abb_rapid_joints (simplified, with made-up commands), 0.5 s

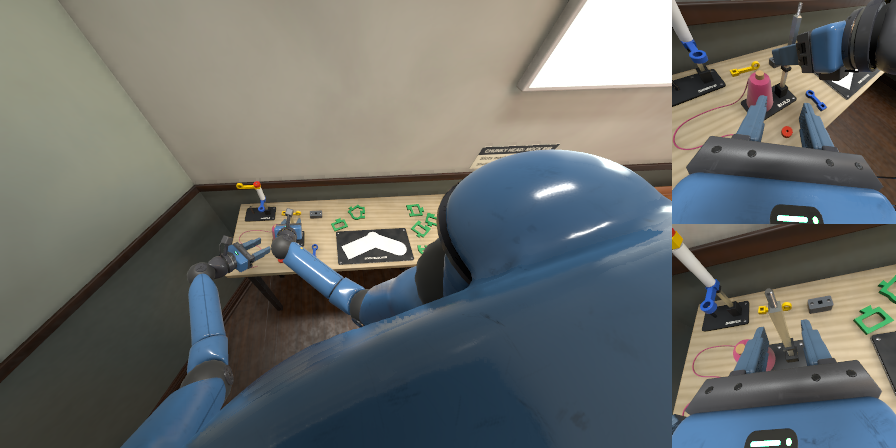R joints -18 8 84 -46 -58 -118, 621 -179 134, 71 -41 -57, -50 -86 0, 47. L joints -7 18 66 66 -68 93, 584 -33 141, 23 -88 -42, -97 -25 0, 47. Torso joints 831. Base. Camera 89 -39 895, 46 -31 -83, -56 -83 0
T_ROB_R: MoveAbsJ [-18.5,7.7,83.9,-46.2,-58.3,-118.1], v10, fine, tool0;
T_ROB_R: g_MoveTo 46.9;
T_ROB_L: MoveAbsJ [-6.7,17.6,65.6,65.7,-67.8,92.9], v10, fine, tool0;
T_ROB_L: g_MoveTo 46.8;
Set_torso [831.3];
Set_base [0.0,0.0,0.0];

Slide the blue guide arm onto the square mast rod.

T_ROB_R: MoveAbsJ [-22.0,4.3,91.9,-46.0,-64.0,-118.8], v80, fine, tool0;
T_ROB_L: MoveAbsJ [-6.7,17.5,65.8,65.7,-67.8,93.0], v10, fine, tool0;
